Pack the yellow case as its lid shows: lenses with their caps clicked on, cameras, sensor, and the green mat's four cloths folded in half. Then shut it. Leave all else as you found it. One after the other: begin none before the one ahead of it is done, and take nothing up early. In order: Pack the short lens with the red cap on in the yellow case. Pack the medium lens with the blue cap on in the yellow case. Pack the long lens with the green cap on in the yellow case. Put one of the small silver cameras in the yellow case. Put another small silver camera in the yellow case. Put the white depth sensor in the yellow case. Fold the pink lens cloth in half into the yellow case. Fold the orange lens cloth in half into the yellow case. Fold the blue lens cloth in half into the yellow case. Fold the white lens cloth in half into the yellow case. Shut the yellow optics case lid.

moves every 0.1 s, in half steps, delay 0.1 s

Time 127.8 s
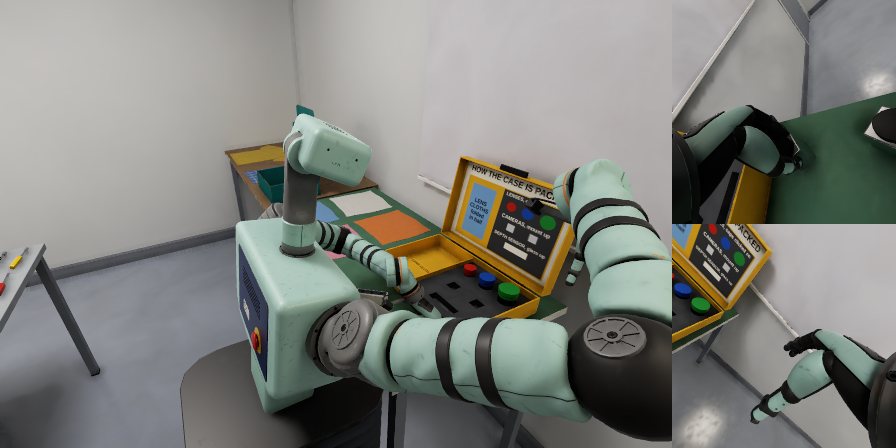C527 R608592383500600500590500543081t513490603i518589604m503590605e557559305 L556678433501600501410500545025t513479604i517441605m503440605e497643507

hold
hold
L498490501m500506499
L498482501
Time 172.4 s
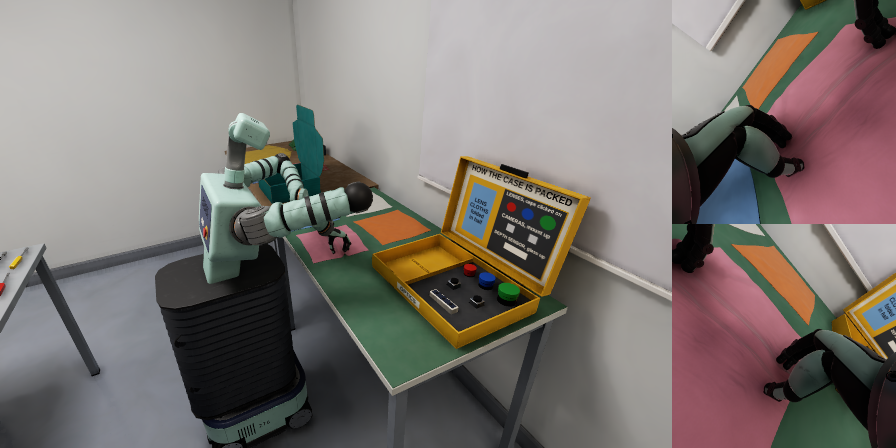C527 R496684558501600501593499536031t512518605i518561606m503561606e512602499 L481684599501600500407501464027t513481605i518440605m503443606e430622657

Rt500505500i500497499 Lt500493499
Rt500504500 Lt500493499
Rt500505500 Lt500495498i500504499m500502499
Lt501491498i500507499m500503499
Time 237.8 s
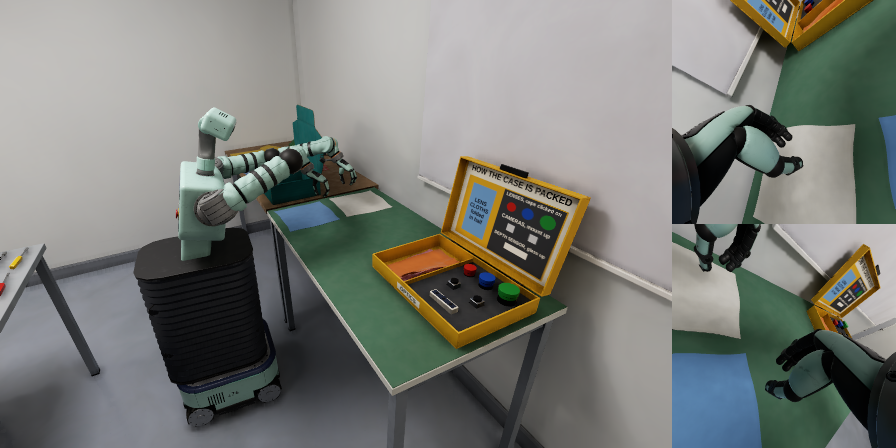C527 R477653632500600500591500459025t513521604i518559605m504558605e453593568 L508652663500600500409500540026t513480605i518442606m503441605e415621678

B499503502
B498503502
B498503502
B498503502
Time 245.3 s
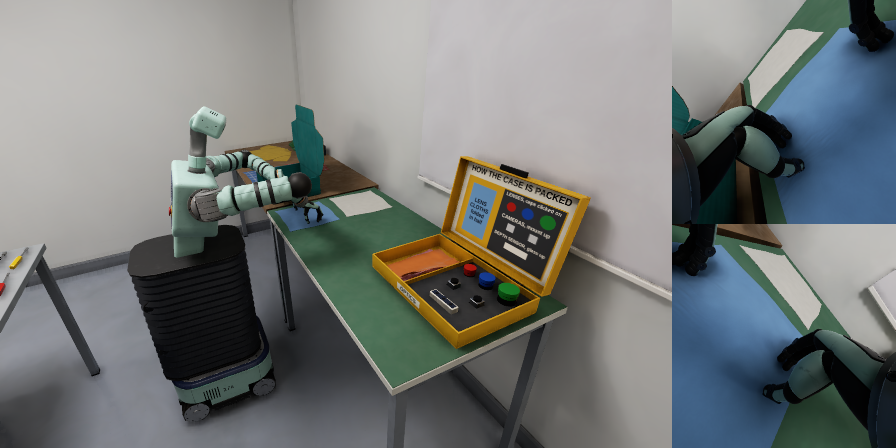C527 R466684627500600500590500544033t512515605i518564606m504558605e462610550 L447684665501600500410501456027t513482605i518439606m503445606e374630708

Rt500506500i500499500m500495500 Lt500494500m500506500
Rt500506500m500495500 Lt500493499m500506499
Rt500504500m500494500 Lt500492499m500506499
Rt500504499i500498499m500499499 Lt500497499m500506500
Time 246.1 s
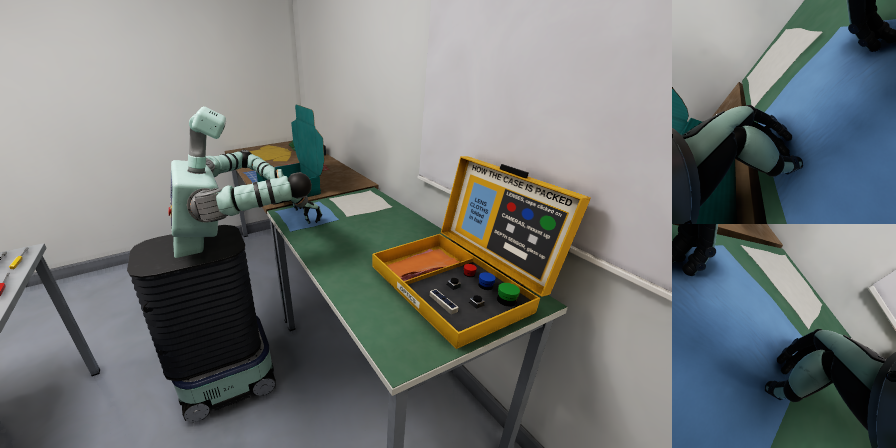C527 R466684627500600500590500544022t512521604i518560605m504552604e462610550 L447684664500600500410500456018t512479605i518441605m503457605e374630708

Lt501491498i500504499m500501498
Rt500502500m500499500 Lt501487497i500506499m501501498
Ri500497500m500499500 Lt501487497i499506499m501502499
Rt500502500i500496500m500498500
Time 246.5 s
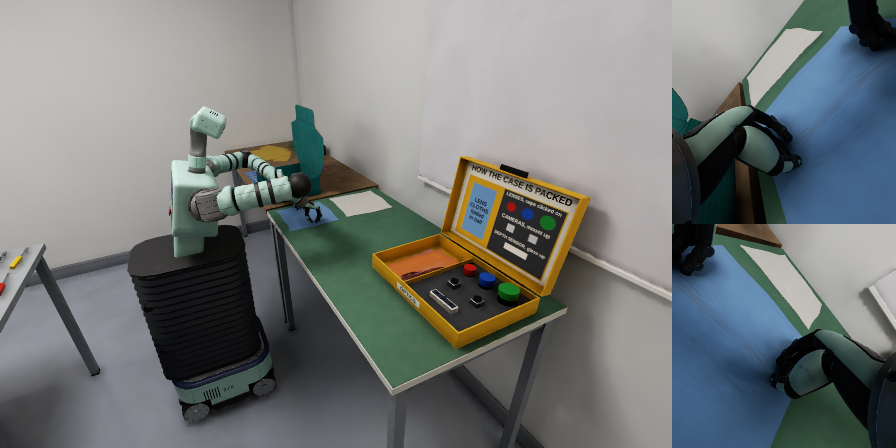C527 R466684627500600500590500544010t513531602i518558604m504550604e462610550 L447685665500600500410500456007t513473604i518446604m504460604e374630708

Li500502499
Rt500502500i500495499m500498500 Lt500496499i500502499m500502499
R497500497t500502500i500495499m500498500 Li500502500
Rt500502500
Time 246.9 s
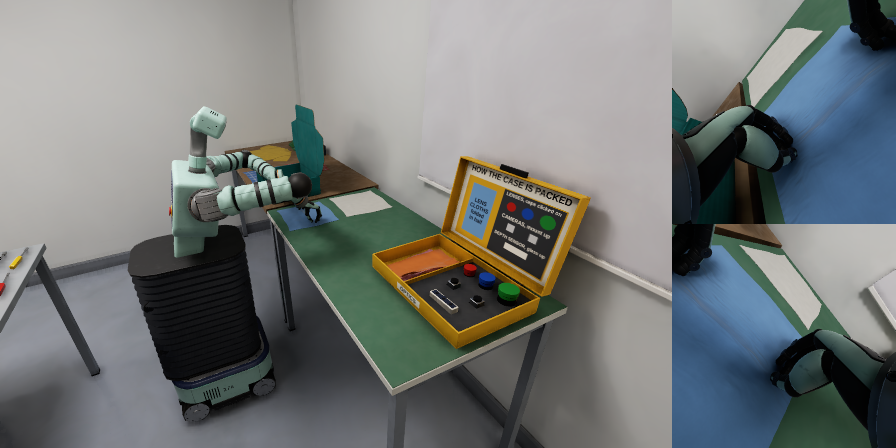C527 R466684627500600500590500544006t514533602i518556605m504547604e462610550 L447685665500600500410500456000t513466602i517449603m504461604e374630708

Ri500495499 Lt500497499m500502499
Rt500502500i500495499m500498500 Li500501500
Lm500503500
Rt500502500
Ri500496500m500498500 Li500501500
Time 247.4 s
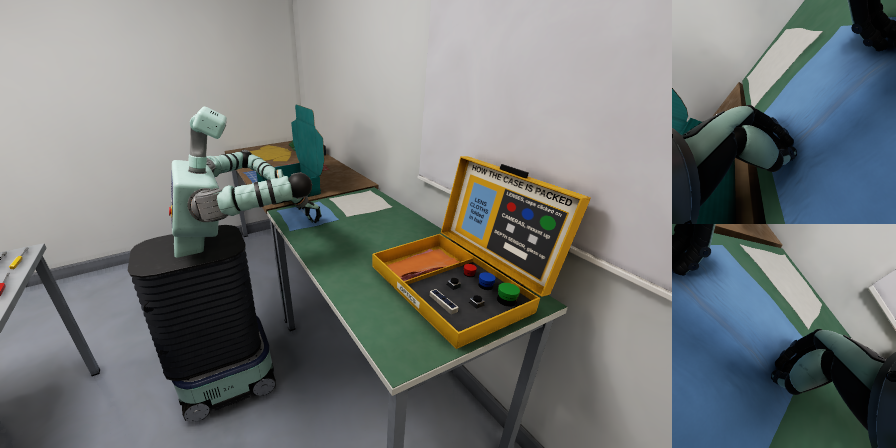C527 R466685627500600500590500544001t514536602i518552604m504545604e462610550 L447685665500600500410500456000t513466602i517450604m504462604e374630708

Lt500497500i500501500m500503499
Rt500502500i500497500m500497500 Lt499505503i500498502m499501501
Rm500497499 Lt499502502i500501501
Rt500502499i500496499 Lt499499502i500502501
Rt500502499m500498499 Lt500496501i500505500
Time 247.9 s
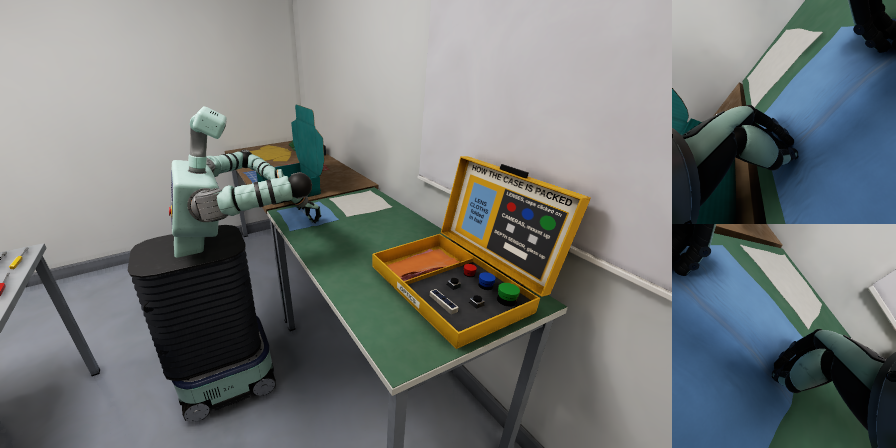C527 R466684627500600500590500544000t514537602i518551604m504543604e462610550 L447684665500600500410500456000t513468604i517450605m503462606e374630708

Rt499497503i500498501m500498502 Lt500495500i500505500
Rm500498501 Lt500493500i500506500
Rt499499502i500503501m500496501 Lt500493499i500506499
Rt499503500 Li500507498
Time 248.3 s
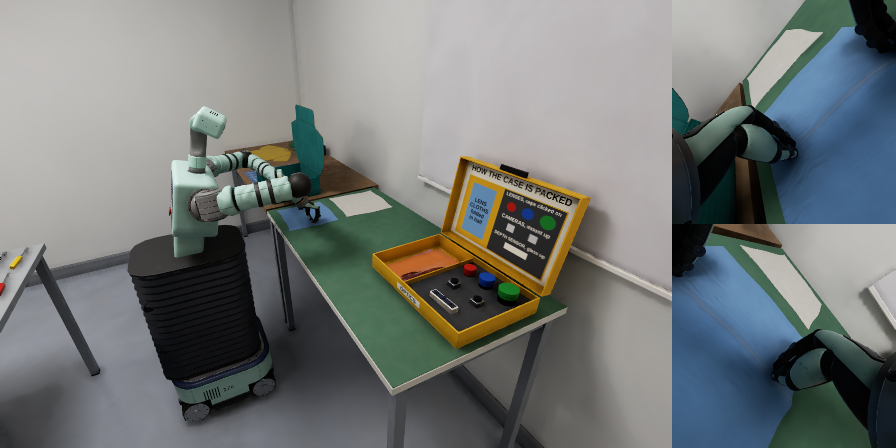C527 R466684627500600500590500544000t513536604i518549605m504542605e462610550 L447684664500600500410500456000t513465606i517455606m503462606e374630708

R498498500t499505500m500499500 L498498500t500492498i500504499m501501499
Ri500499500m500498499 Lt500488496i500506498m501502498
Rt500504498i500495499m500497498 Lt501484495i499509497m501504498
Rt501509497i499491498m500494498 Lm500504498
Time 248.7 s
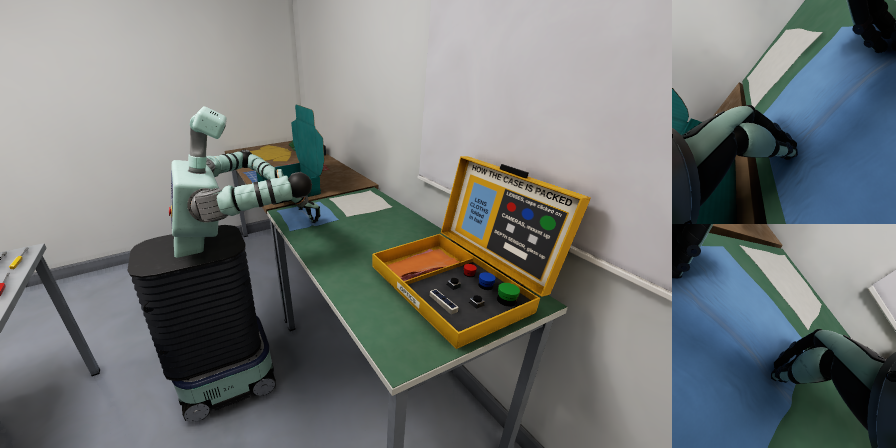C527 R466684627500600500590500544000t513538605i518552606m503541606e462610550 L447684665500600500410500456000t513463605i518456606m504462606e374630708

Rt501511496i499491498
R499498498m501494498
Rm501496498
Ri500492497
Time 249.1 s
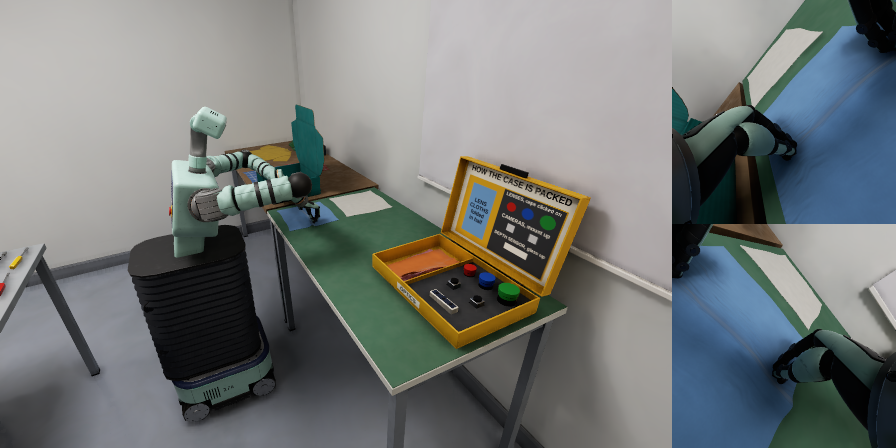C527 R466684627500600500590500544000t513541604i517548606m503537605e462610550 L447684665500600500410500456000t513462605i518456606m503463605e374630708

Rt500510496
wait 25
R497488497 L500486500
R496480499t500502499i499498499m500504500 L500476500t501494498i499503499m500497500
R496480499t500485502i500511501m499517502 L500478500t500513501i500488501m500482502
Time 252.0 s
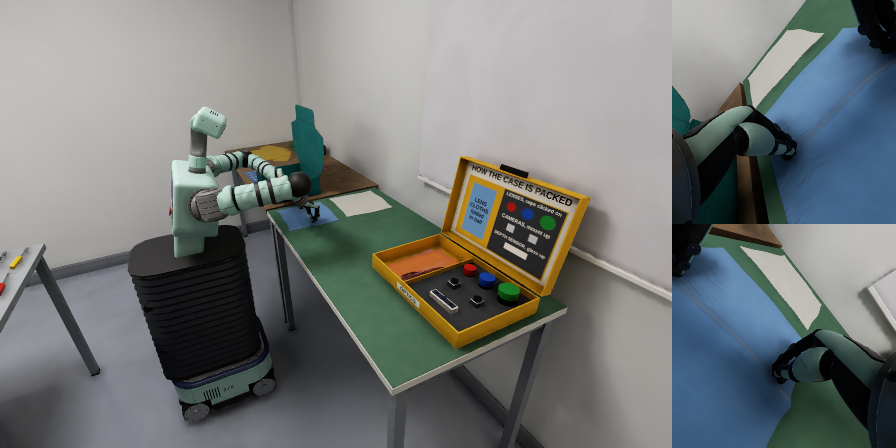C527 R466683627500600500590500544000t513541604i518547605m503537605e462609550 L448683665500600500410500456000t512461605i518456606m503463605e374629708

R499484498t500473501i501521500m499527501 L498484500t500527500i501477500m500468502
R500488498t500473501i500519500m499526502 L499488498t500527500i501478500m500470501
R500490498t499479499i499513499m501514499 L499492498t500520498i500483497m501484498
Rm501509499 Lt500510499m501494498
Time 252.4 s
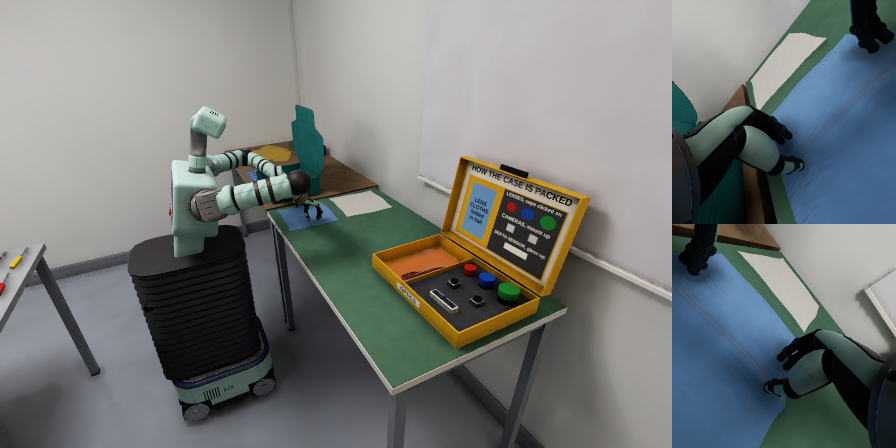C527 R466680627500600500590500544040t513514605i518568606m503565607e462607549 L448680665500600500410500456042t513487605i518434606m503431606e374627708

hold
Ri500501500 Lt500502500
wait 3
R498498500
L499498498
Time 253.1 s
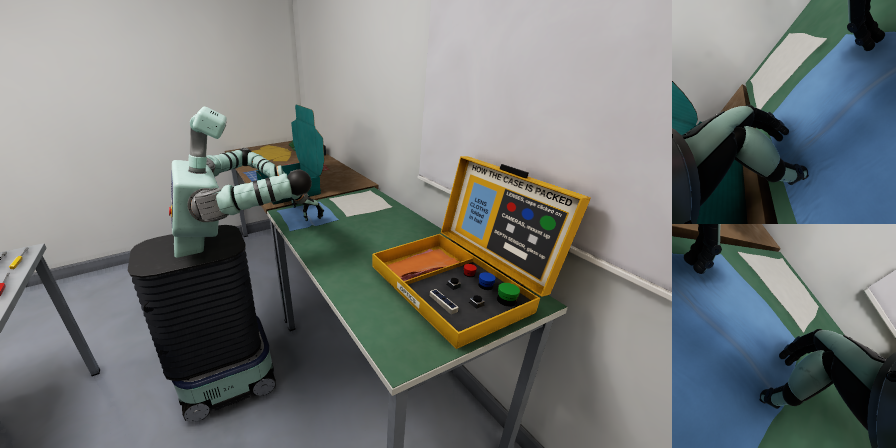C527 R466680627500600500590500544049t513509605i518570605m503570606e462607549 L448680665500600500410500456050t513492605i518430605m504430605e374627708

R499500498 L499500498
R499502498 L499502498
R499502498
R499502498 L498500500
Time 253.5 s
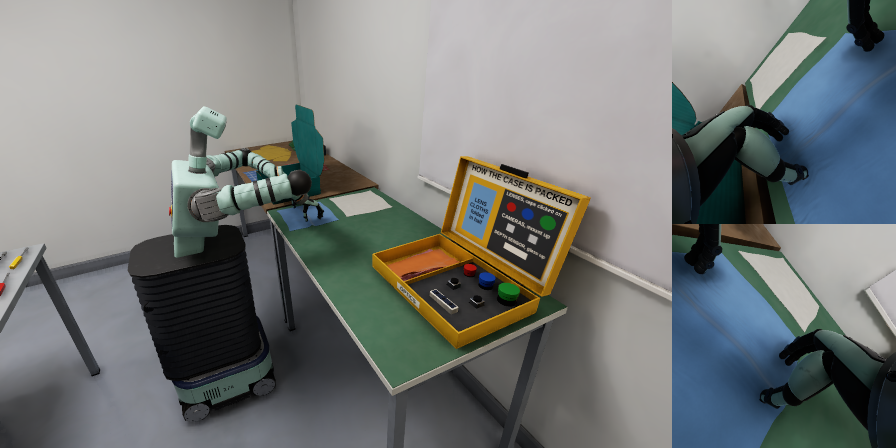C527 R466681627500600500590500544049t513509605i518570605m503570606e462608550 L448681665500600500410500456050t513492605i518430605m504430605e374628708

hold
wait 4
L500498500
hold
hold
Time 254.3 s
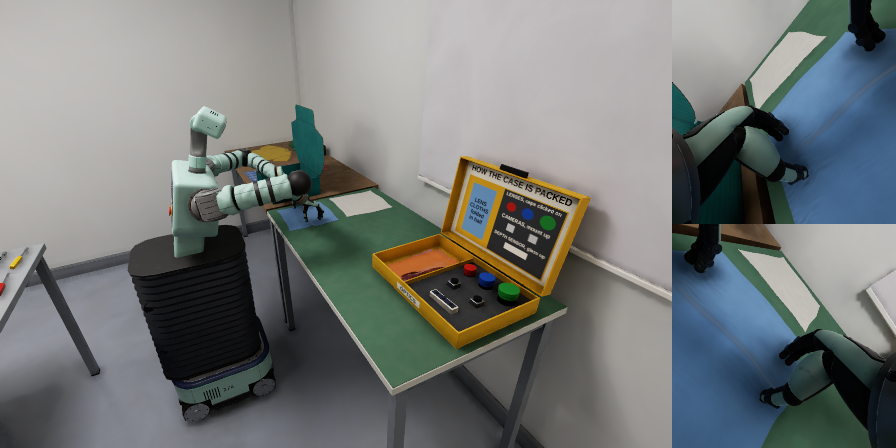C527 R466681627500600500590500544049t513509605i518570605m503570606e462608550 L448681665500600500410500456050t513492605i518430605m504430605e374628708

hold
R498504500 L499504498
R498512500 L499512498
R499514498 L500514498
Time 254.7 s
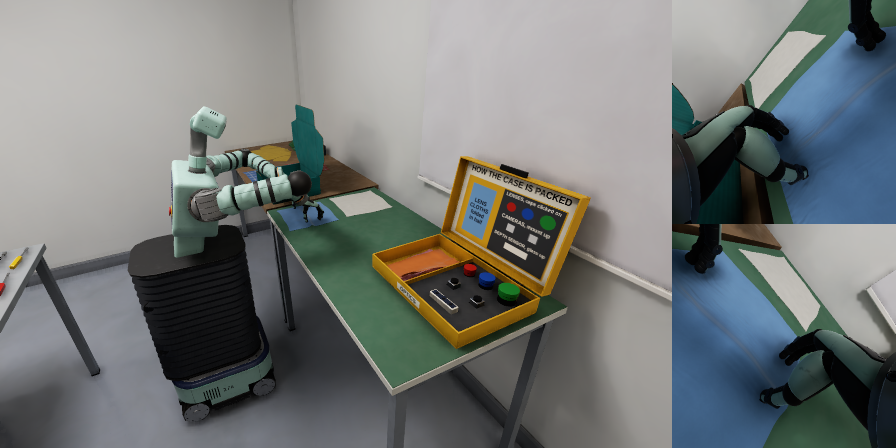C527 R466683627500600500590500544049t513509605i518570605m503570606e462609550 L448683665500600500410500456050t513492605i518430605m504430605e374629708

R499512498 L499510498
R499508498 L499506498
R497508497 L499504498
Rm500501500
